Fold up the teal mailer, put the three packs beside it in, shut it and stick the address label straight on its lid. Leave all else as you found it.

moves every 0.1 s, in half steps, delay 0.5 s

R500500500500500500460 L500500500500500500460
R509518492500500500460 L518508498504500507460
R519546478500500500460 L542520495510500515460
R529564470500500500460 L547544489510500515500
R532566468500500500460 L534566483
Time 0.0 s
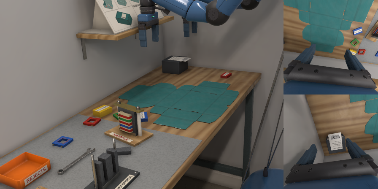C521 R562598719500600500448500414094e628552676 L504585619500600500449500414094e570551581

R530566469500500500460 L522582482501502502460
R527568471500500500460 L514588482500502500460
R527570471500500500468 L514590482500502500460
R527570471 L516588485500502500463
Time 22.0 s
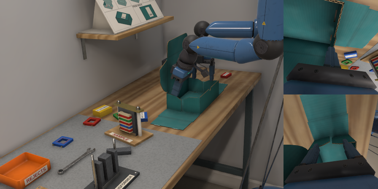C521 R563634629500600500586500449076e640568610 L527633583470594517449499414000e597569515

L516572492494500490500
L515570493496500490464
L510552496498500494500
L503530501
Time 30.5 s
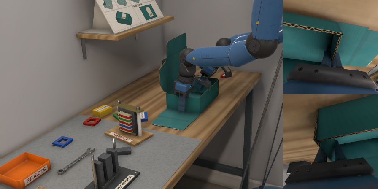C521 R559644630456586525449499414026e660569606 L534650579487599507449500414006e592569520

R509534514504502495500
R508538516507502493500
R508538516508500495500
hold
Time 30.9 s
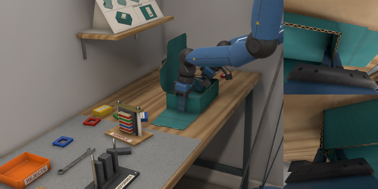C521 R560646632458586528450504414029e659569606 L533650579487599507449500414006e592569520

R499518506496500505500
R491500494489500512500
R492498495491500513500
R494500499
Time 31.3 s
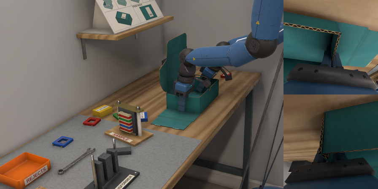C521 R561648633461587530449507414029e657569606 L533650579487599507449500414006e592568520

hold
hold
hold
hold
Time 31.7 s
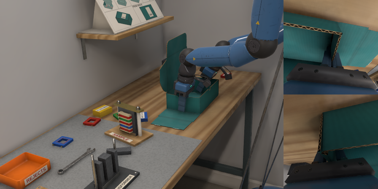C521 R560647632459588525449501414029e658569606 L534650580487599507449500414006e592569520

R498500511506498498500
R499498517511498495500
R499504517
R498512511
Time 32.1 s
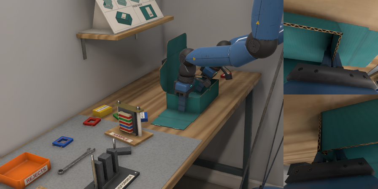C521 R560647632457587525449500414029e659569606 L534650580488599507449500414006e592569520

R500520507502500499500
R501526509
R502534511502500496500
R503540512507500496500
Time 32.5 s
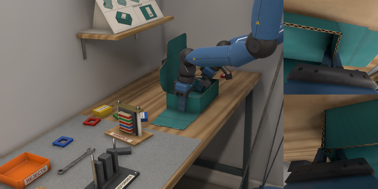C521 R560646633458586529450505413029e659569606 L534650580488599507449500414006e592569520

R504542514510500496500
R504538514508502497500
R498520504498504504500
R491502494490504511500
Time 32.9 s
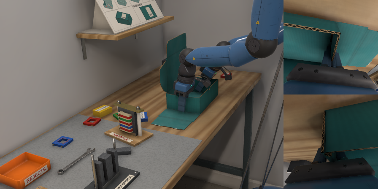C521 R560647633458586529451505413029e658569606 L533650580487599507449500414006e592568520

R490498495495502510500
hold
hold
R496504500
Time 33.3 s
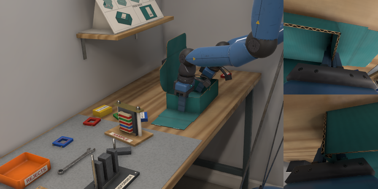C521 R560648633460587528452506413029e657569606 L534650580487599507449500414006e592568520

hold
hold
R499504510506502498500
R502502518511502495500
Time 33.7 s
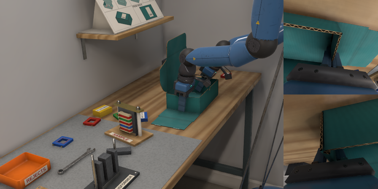C521 R559647632456587524451500413029e658569606 L534650580487599507449500414006e592569520

R502506518
R501514513 L499518498
R502520511
R502526511501500497500
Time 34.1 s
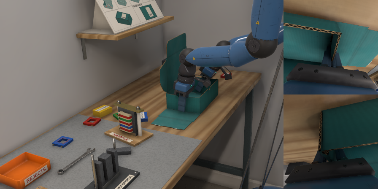C521 R559647632456586525451500413029e659569606 L534650580487599507449500414006e592569520

R503532512502500496500
R504536514505500497500
R503540517508500497500
R503542517510500496500
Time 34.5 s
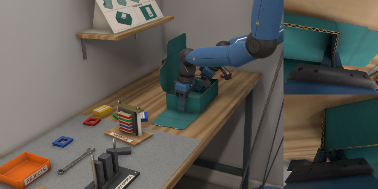C521 R560647634458586529451505413029e658569606 L533650579488599507449500414006e592568520

R505542518
hold
hold
R503542517
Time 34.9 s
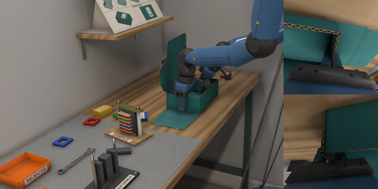C521 R560648634459586529451506413030e657569606 L533650579488599507449500414006e592568520

R502544518
R502546518
R502546518
R502546518
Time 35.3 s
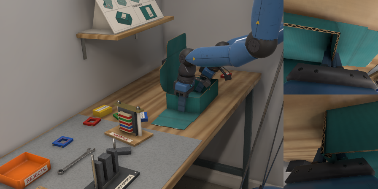C521 R560648634460587529452508413030e656569606 L533650579488599507449500414006e592568521

R502546518
R502546518511504502500
hold
hold
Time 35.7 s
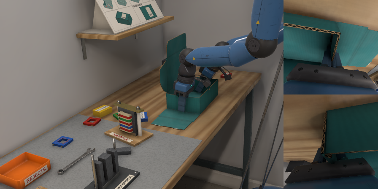C521 R560648634461587529452507412030e656569606 L534650580488599507449500414006e592568521

R503542519514504500500
R502540522521504499500
R503538524522504498500
R504536526522506498500
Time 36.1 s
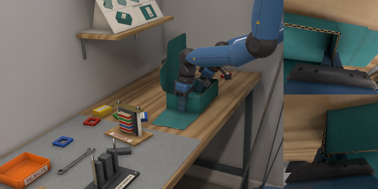C521 R560648634461588528453507412029e655569606 L534650580487599507449500414006e592568521

hold
R503536524517508501506
hold
hold
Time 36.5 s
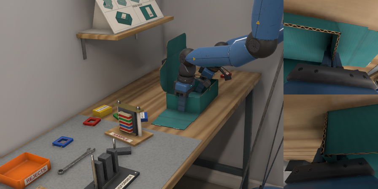C521 R560649634463588531454511412031e655569606 L534650580487599507449500414006e592568520

hold
hold
hold
hold
R500524514507508507500
